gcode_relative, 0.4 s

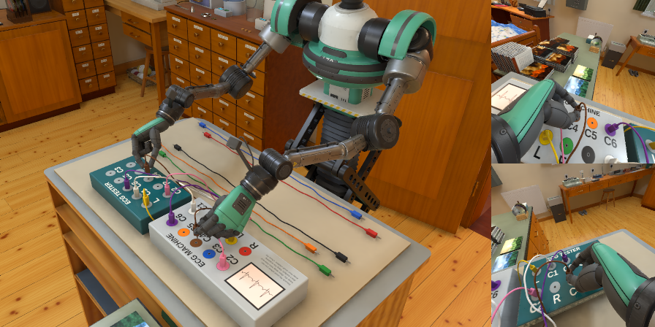R 693 -173 931, 41 56 -72, 78 -62 -3, 0, tips 15 37 124, 16 58 124, 7 45 62, -10 43 56, -22 42 51. L 766 143 943, 36 -61 -71, -85 -53 2, 0, tips 14 -36 124, 16 -58 125, 7 -45 63, -10 -43 56, -22 -42 51. Camera 1235 737 1613, -60 -58 -55, -70 71 2

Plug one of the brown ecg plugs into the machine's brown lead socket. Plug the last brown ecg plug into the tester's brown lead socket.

T1 G91 G1 X-0.5 Y0.5 Z-1.7 A0.1 B-2.7 C0.0 S0.0
T2 G91 G1 X1.7 Y0.2 Z-2.7 A-1.0 B-0.5 C0.0 S0.0
